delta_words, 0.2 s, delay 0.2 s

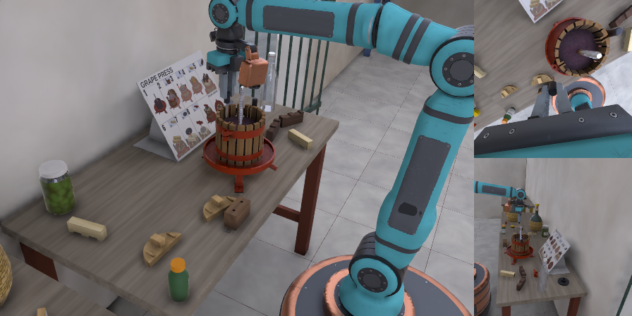R -7 525 1126, 0 100 -1, 75 1 66, 15. Camera 837, 2 55 84, 100 -4 0

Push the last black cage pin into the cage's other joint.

R left 1 down 31 away 11 ccw 1 close 15
